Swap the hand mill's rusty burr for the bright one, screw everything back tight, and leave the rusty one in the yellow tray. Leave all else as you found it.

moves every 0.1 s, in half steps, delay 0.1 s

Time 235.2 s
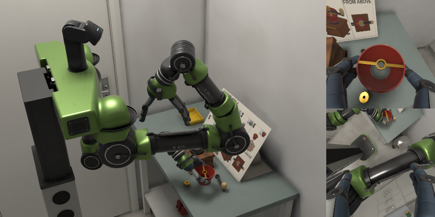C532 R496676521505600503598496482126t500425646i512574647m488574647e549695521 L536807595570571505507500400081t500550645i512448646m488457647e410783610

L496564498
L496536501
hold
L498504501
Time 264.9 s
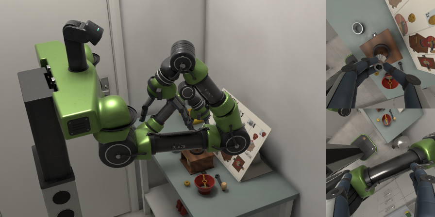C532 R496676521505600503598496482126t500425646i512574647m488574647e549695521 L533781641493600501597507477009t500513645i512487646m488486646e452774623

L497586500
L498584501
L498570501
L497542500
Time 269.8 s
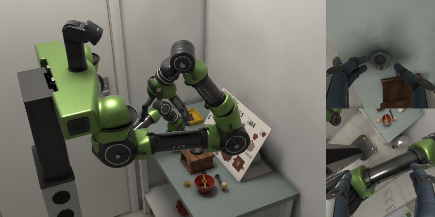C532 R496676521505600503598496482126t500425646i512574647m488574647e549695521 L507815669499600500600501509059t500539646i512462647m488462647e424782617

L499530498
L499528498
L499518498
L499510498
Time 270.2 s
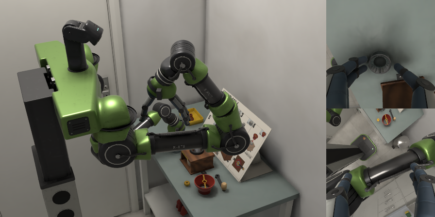C532 R496676521505600503598496482126t500425646i512574647m488574647e549695521 L507819669499600500600501509059t500539646i512462647m488462647e423782617

hold
Lt500496500i500504500m500504500
Lt500495500i500505500m500505500
Lt500495500i500505500m500505500
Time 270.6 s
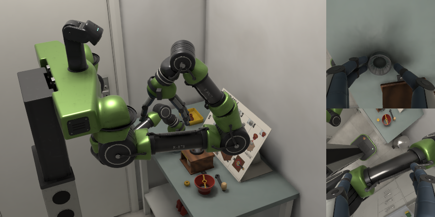C532 R496676521505600503598496482126t500425646i512574647m488574647e549695521 L507819669499600500600501509052t500535646i512466647m488466647e423782616

Lt500495500i500505500m500505500
Lt500495500i500505500m500506500
Lt500495500i500499500m500506500
Lt500498499i500502499m500502499
Lt500493498i500506499m500505498
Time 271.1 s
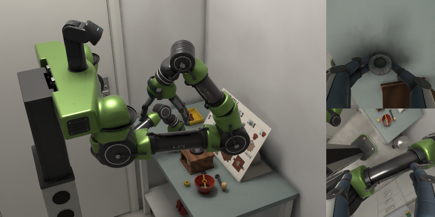C532 R496676521505600503598496482126t500425646i512574647m488574647e549695521 L507820669499600500600501509046t500531645i512468646m488469647e423782616

Lt500488496i500510498m500509497
Lt500486496i500510498m500511497
Lt500487497i500510498m500511498
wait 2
L499472498502502499500
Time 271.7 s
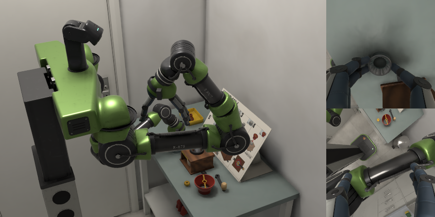C532 R496676521505600503598496482126t500425646i512574647m488574647e549695521 L507820669499600500600501509044t500530645i512469646m488469646e423782616

L502444496502504499500
L511406487500510500500
L518382477500514500500
L527370463500518500500
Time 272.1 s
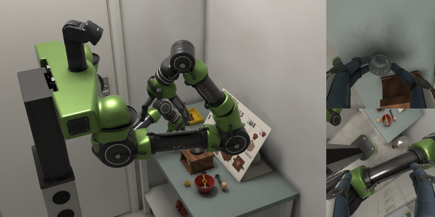C532 R496676521505600503598496482126t500425646i512574647m488574647e549695521 L509805667499600500600501503044t500530645i512469646m488469647e426782618

L536368454500518500500
L542370445498520501500
L550374439498520501500
L555380433498520501500
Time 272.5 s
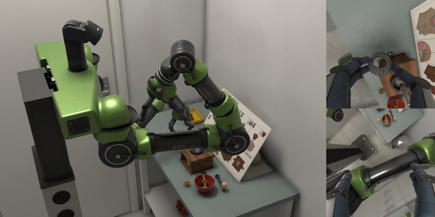C532 R496676521505600503598496482126t500425646i512574647m488574647e549695521 L516785658499600501600501492044t500530645i512469646m488469647e436779623

L560388427500518500500
L567400419500518500500
L569424415499518498500
L559484428497516500500
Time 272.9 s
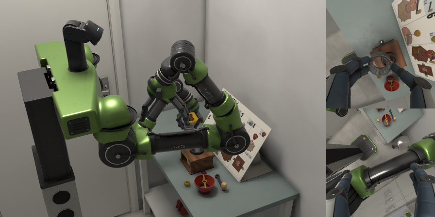C532 R496676521505600503598496482126t500425646i512574647m488574647e549695521 L526771648499600501599501484044t500530645i512469646m488469647e451774625

L541546448497514500500
L522596472
L508616487
L499610496
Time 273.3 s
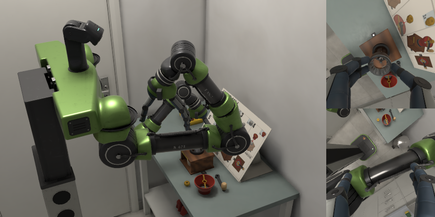C532 R496676521505600503598496482126t500425646i512574647m488574647e549695521 L532782641499600500597501478044t500530645i512469646m488469647e448776622

L497592500
L497558500
hold
hold
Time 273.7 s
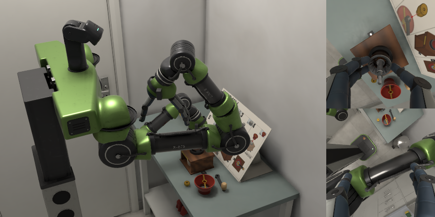C532 R496676521505600503598496482126t500425646i512574647m488574647e549695521 L532794641499600500597501478044t500530645i512469646m488469647e443778620

L497502500
hold
hold
L498504501
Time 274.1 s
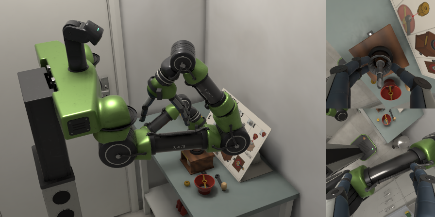C532 R496676521505600503598496482126t500425646i512574647m488574647e549695521 L532794641499600500597501478044t500530645i512469646m488469647e442778620

L501510502503502500500
L501520502
L500522500
L497518500500500500500
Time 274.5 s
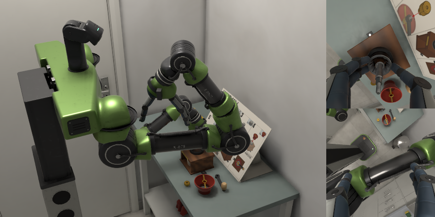C532 R496676521505600503598496482126t500425646i512574647m488574647e549695521 L532797641499600501597501477044t500530645i512469646m488469647e442779619

L497508500
hold
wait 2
Lt500494499i500505499m500506499
Lt500501500i500501500m500501500
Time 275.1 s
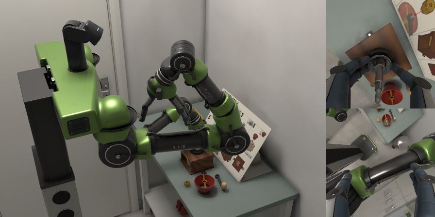C532 R496676521505600503598496482126t500425646i512574647m488574647e549695521 L532798641499600501597501477044t500530645i512469646m488469646e441779619

Lt500501500i500498500m500498500
Lt500502500i500497500m500497500
Lt500503500i500496500m500495500
Lt500503500i500496500
Li500498500m500496500
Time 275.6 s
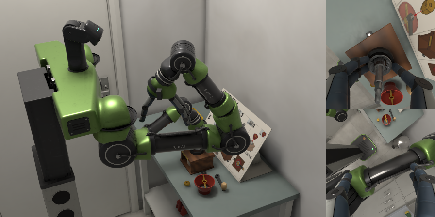C532 R496676521505600503598496482126t500425646i512574647m488574647e549695521 L532798641499600501597501477051t500534645i512466646m488467646e441779619

Lm500497500
L498500501m500497500
Lt500501500m500499500
Lt500502500
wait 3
L497470500t500503500i500498500m500498500
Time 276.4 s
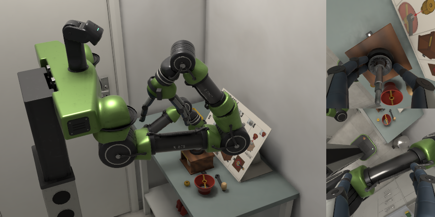C532 R496676521505600503598496482126t500425646i512574647m488574647e549695521 L532799641499600501597501477056t500537645i512464646m488463646e441779619

L497438500t500505500i500495500m500496500
L499406498
L498396497t500504500i500496500m500496500
L498406487504510495500i500497500m500497500
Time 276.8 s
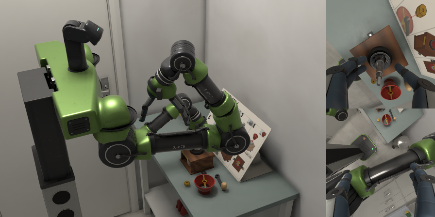C532 R496676521505600503598496482126t500425646i512574647m488574647e549695521 L532789641499600501597501477064t500541645i512460646m488460646e446777621

L498428474509520491500t500504500i500496500m500496500
L500460458514530485500
L499488447516536481500t500503500i500496500m500497500
L499508441516538478500t500502500m500497500
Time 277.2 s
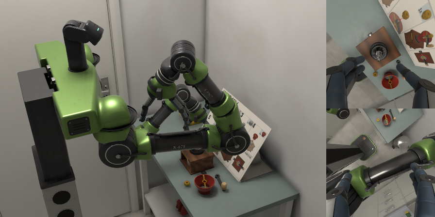C532 R496676521505600503598496482126t500425646i512574647m488574647e549695521 L532778636506600506593496464072t500545645i512456646m488456646e447777619

L500518438516540478500t500503500i500496500m500496500
L500524438516540478500
L500526438516542478500t500503500i500497500m500497500
L501528440516542478500t500503500
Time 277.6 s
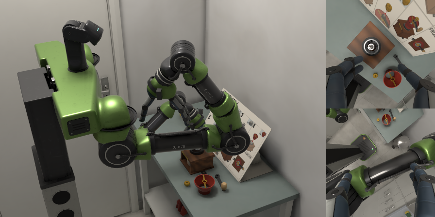C532 R496676521505600503598496482126t500425646i512574647m488574647e549695521 L533781627519597512584491446078t500548645i512453646m488453646e438780615

L501530440518542477500t500504500i500497500m500497500
L499532441518540477500
L499532444518540477500t500503500i500497500m500497500
L499534444516542478500i500497500m500497500
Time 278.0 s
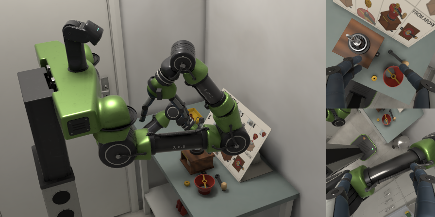C532 R496676521505600503598496482126t500425646i512574647m488574647e549695521 L534786618533593516568488427084t500552645i512450646m488450646e429782612

L500534446516542478500t500503500i500497500m500497500
L500536446516542478500i500497500m500497500
L500536446516540478500t500503500i500497500m500497500
L499538447516540478500t500503500i500497500m500497500
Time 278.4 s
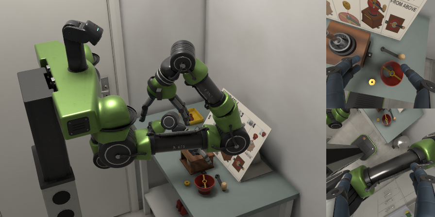C532 R496676521505600503598496482126t500425646i512574647m488574647e549695521 L535791609548586515548489413091t500554645i512447647m488447646e421783610

L499540447516542478500t500503500i500497500m500497500
L498542450516542478500t500503500i500497500m500497500
L499544451516542478500t500503500i500497500m500497500
L500546456516540478500i500497500m500497500
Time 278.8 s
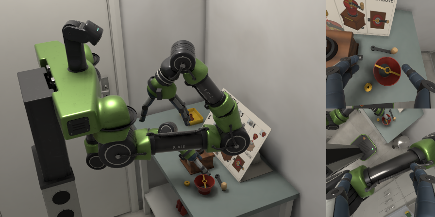C532 R496676521505600503598496482126t500425646i512574647m488574647e549695521 L535799599562578510523495403098t500558645i512443647m488443647e414783610

L499544464515538479500
L498532477511526485500
L498518487506516491500
hold
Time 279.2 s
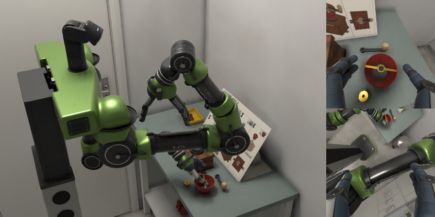C532 R496676521505600503598496482126t500425646i512574647m488574647e549695521 L536804595570571505507500400101t500559645i512441647m488441647e411783610

L499502498
hold
hold
hold
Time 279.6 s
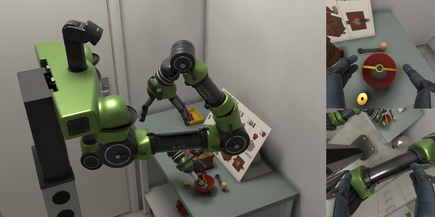C532 R496676521505600503598496482126t500425646i512574647m488574647e549695521 L536805594571571504505501400101t500559645i512441647m488441647e411783610

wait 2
L498520501
L498542501
L497558500
L497556500
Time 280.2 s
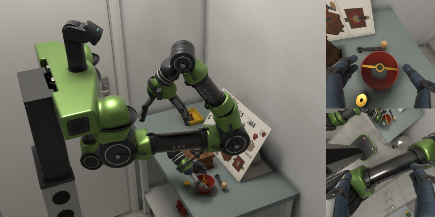C532 R496676521505600503598496482126t500425646i512574647m488574647e549695521 L536810594571571504505501400101t500559645i512441647m488441647e410783610

L497538500
hold
hold
Lt500495500i500504500m500504500
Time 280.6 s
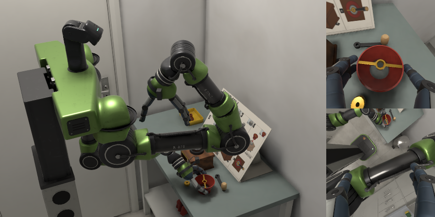C532 R496676521505600503598496482126t500425646i512574647m488574647e549695521 L536815594571571504505501400101t500559645i512441647m488441647e409783610

Lt500494500i500505500m500505500
Lt500494500m500505500
Lt500494500i500505500m500505500
Lt500494500i500505500m500505500
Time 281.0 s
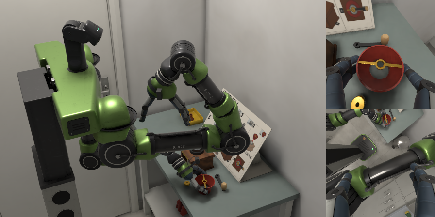C532 R496676521505600503598496482126t500425646i512574647m488574647e549695521 L536815594571571504505501400089t500553645i512446647m488447647e409783610

Lt500494500i500505500m500505500
Lt500500501i500499500m500505500
Lm500505500
Lm500505500
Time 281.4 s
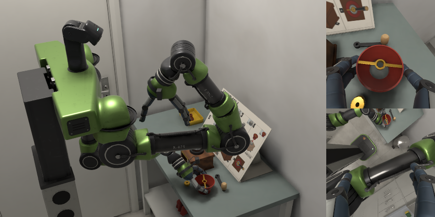C532 R496676521505600503598496482126t500425646i512574647m488574647e549695521 L536815594571571504505501400086t500552646i512446646m488453646e409783610

L498500501i500501500m500505500
Lm500501500
Lt500495500i500504500m500503500
Lt500494500i500505501m500503500
Lt500494500m500504500
Lt500494500i500505501m500505500
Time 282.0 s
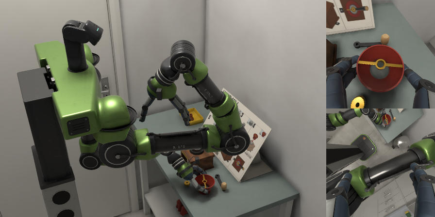C532 R496676521505600503598496482126t500425646i512574647m488574647e549695521 L536815594571571504505501400082t500550646i512447647m488455646e409783610

L497498500
Li500506500
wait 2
L498474501499498498500
L497448502499496498500
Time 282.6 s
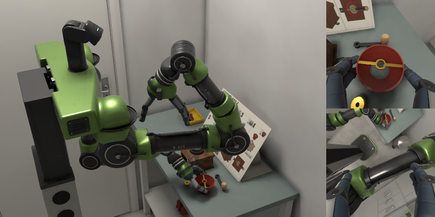C532 R496676521505600503598496482126t500425646i512574647m488574647e549695521 L536815594571571504505500400082t500550646i512447647m488455647e409783610

L498412504500492500500
L497388507500488500500
L497370512500484500500
L495366521500482500500
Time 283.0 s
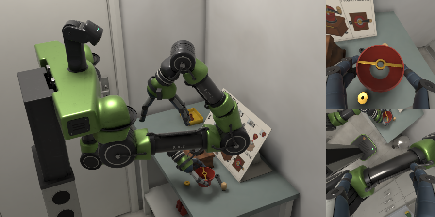C532 R496676521505600503598496482126t500425646i512574647m488574647e549695521 L536796595570571508512500401082t500550646i512447647m488455647e411783610

L493366532500482500500
L493370545500480500500
L491378559500480500500
L491388573503480500500
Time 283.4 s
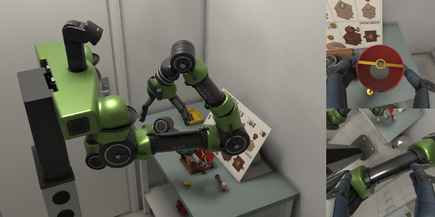C532 R496676521505600503598496482126t500425646i512574647m488574647e549695521 L535778601569571515521500402082t500550646i512447647m488455647e418783610

L488404590503482500500
L487420605503482500500
L485446619500482500500
L484470628500482500500
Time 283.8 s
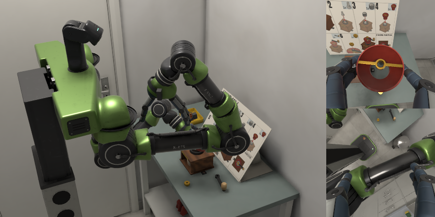C532 R496676521505600503598496482126t500425646i512574647m488574647e549695521 L533765617567571522530501405081t500550646i512447647m488455647e426782612

L482500629500482500500
L483526623502482499500
L486560594503484500500
L489584560
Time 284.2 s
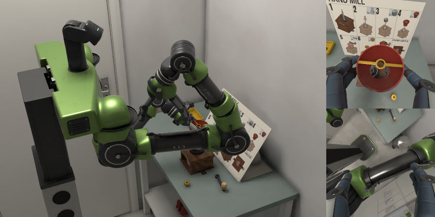C532 R496676521505600503598496482126t500425646i512574647m488574647e549695521 L531769638565571529540501408081t500550646i512447647m488455647e425782614

L493588527
L495578511
L497550502
hold
